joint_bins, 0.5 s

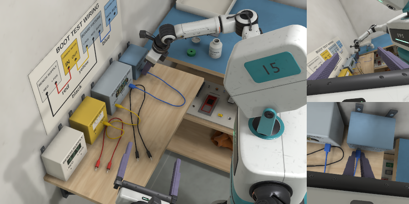R joints 112 82 -119 95 -101 63 35, 498 -533 46, 37 -12 -92, -32 -95 0, 16. L joints 48 42 0 107 -49 84 -48, 378 145 402, -5 -100 -7, -95 7 -32, 128. Torso joints 336. Camera 279 836 1427, 9 -65 -75, -99 -12 -1

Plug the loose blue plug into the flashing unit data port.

124 121 128 119 130 123 127 0 128 128 127 127 128 128 128 255 128
